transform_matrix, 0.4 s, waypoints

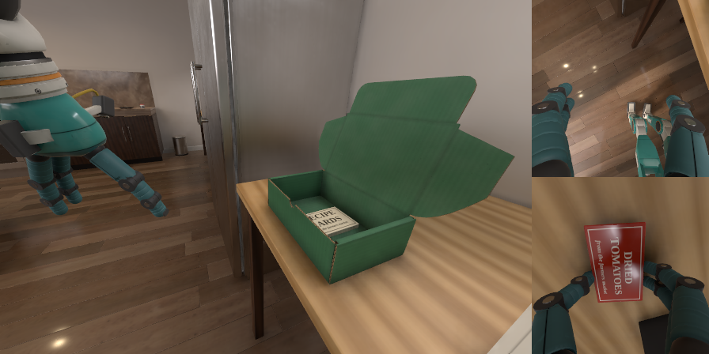R 186 -682 23, -3 0 -100, -14 99 1, 64, tips 0 -44 146, 12 37 146, -12 37 146. L 402 266 129, 23 0 -97, 1 -100 0, 126, tips 0 75 145, 12 -74 146, -12 -74 146. Base. Head 8 23. Camera 200 12 271, 91 13 -39, 14 -99 0
right matrix: -0.990 -0.141 -0.026 0.186 -0.141 0.990 0.001 -0.682 0.026 0.005 -1.000 0.023; gripper: 0.064; thumb: 0.000 -0.044 0.146; index: 0.012 0.037 0.146; middle: -0.012 0.037 0.146
left matrix: 0.972 0.008 0.233 0.402 0.008 -1.000 0.001 0.266 0.233 0.001 -0.973 0.129; gripper: 0.126; thumb: 0.000 0.075 0.145; index: 0.012 -0.074 0.146; middle: -0.012 -0.074 0.146
base: 0.000 0.000 0.000
head: 0.139 0.401

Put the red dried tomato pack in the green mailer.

right matrix: -0.970 -0.243 -0.030 0.293 -0.243 0.970 -0.004 -0.700 0.030 0.003 -1.000 0.121; gripper: 0.049; thumb: 0.000 -0.026 0.143; index: 0.012 0.020 0.143; middle: -0.012 0.023 0.144
left matrix: 0.972 0.008 0.233 0.402 0.008 -1.000 0.001 0.266 0.233 0.001 -0.972 0.129
head: 0.137 0.401
